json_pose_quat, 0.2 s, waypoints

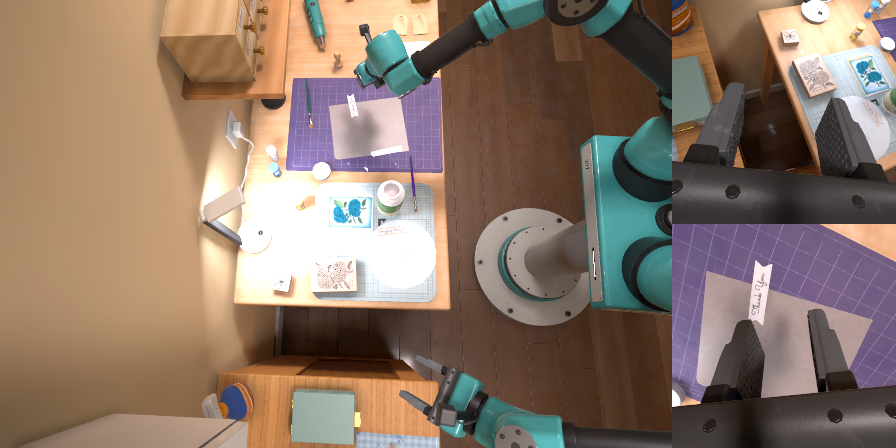R 794 -349 135, 24 -27 -93, -81 -59 -4, 36. L 655 423 364, 82 -33 -48, -37 -93 0, 56. Camera 755 340 1118, 9 -25 -97, -99 -9 -7
{"right": {"position": [0.794, -0.349, 0.135], "rotation": [0.064, 0.875, -0.448, 0.172], "gripper": 0.036}, "left": {"position": [0.655, 0.423, 0.364], "rotation": [0.097, 0.843, -0.165, 0.503], "gripper": 0.056}}

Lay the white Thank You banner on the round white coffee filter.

{"right": {"position": [0.813, -0.345, 0.101], "rotation": [0.082, 0.840, -0.514, 0.154]}, "left": {"position": [0.673, 0.434, 0.358], "rotation": [0.096, 0.842, -0.155, 0.507]}}
